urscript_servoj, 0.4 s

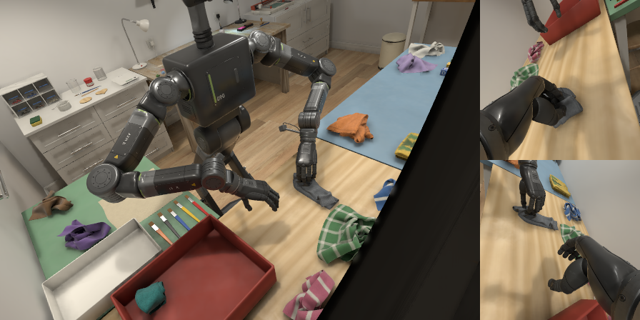R joints 36 65 -53 122 69 -49 -6, 375 -191 918, 4 4 -100, 58 82 5, 59, tips 15 10 124, 21 84 125, 4 84 125, -13 85 122, -27 87 110. L joints 40 49 -78 117 41 -38 12, 342 70 823, 6 -10 -99, -49 86 -12, 7, tips 16 -40 121, 21 -60 124, 4 -63 124, -13 -62 122, -28 -64 109. Torso joints 357. Base. Camera 843 -561 1619, -63 44 -64, 68 72 -17
servoj([0.6358, 1.1311, -0.9277, 2.1287, 1.2060, -0.8578, -0.1069]) # right
rq_move(97) # right
set_thumb([0.015, 0.010, 0.124]) # right
set_index([0.021, 0.084, 0.125]) # right
set_middle([0.004, 0.084, 0.125]) # right
set_ring([-0.013, 0.085, 0.122]) # right
set_little([-0.027, 0.087, 0.110]) # right
servoj([0.7028, 0.8488, -1.3546, 2.0344, 0.7142, -0.6599, 0.2069]) # left
rq_move(237) # left
set_thumb([0.016, -0.040, 0.121]) # left
set_index([0.021, -0.060, 0.124]) # left
set_middle([0.004, -0.063, 0.124]) # left
set_ring([-0.013, -0.062, 0.122]) # left
set_little([-0.028, -0.064, 0.109]) # left
set_torso([0.357])
set_base([0.000, 0.000, 0.0000])

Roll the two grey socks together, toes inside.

rq_move(98) # right
servoj([0.6580, 0.8785, -1.3392, 2.0334, 0.6832, -0.5518, 0.1985]) # left
rq_move(255) # left
set_thumb([0.016, -0.045, 0.120]) # left
set_index([0.021, -0.057, 0.123]) # left
set_middle([0.004, -0.060, 0.124]) # left
set_ring([-0.013, -0.059, 0.122]) # left
set_little([-0.028, -0.060, 0.109]) # left
set_base([0.000, 0.000, -0.0001])
